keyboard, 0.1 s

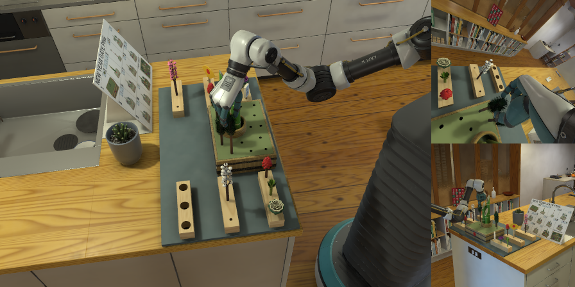R -2 808 835, 0 100 0, -63 0 -78, 22, tips 15 21 124, 15 71 125, 6 45 63, -10 43 56, -22 42 51. Base. Camera 1054, -4 74 67, 100 6 0

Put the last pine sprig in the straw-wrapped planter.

> f2 x15
